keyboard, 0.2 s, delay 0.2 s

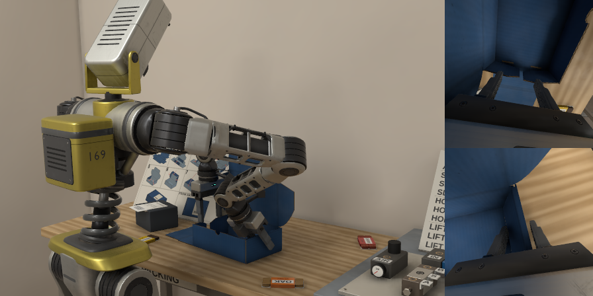R 108 580 1683, 50 82 29, 65 -14 -74, 45. L -53 538 1850, 1 100 1, -75 1 -66, 66. Base. Camera 617, 0 17 99, 100 2 0

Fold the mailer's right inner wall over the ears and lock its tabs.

R> x37
